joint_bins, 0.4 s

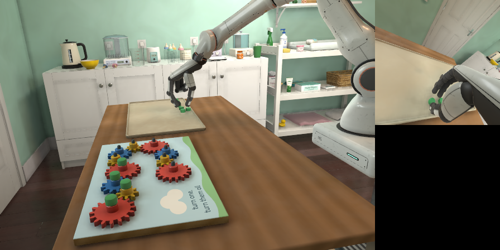R joints 41 27 93 9 28 -31, 616 -421 50, -1 0 -100, 87 -50 -1, 26, tips 21 43 176, 34 90 178, 9 90 178, -14 57 94, -30 56 85. Torso joints 358. Base. Camera 797 786 348, -15 -94 -31, -98 18 -5

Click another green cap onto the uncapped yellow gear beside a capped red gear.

129 133 131 137 120 123 48 128 128 128 128 128 128 128 128 128 128 128 128 128 128 128 128 128 128 128
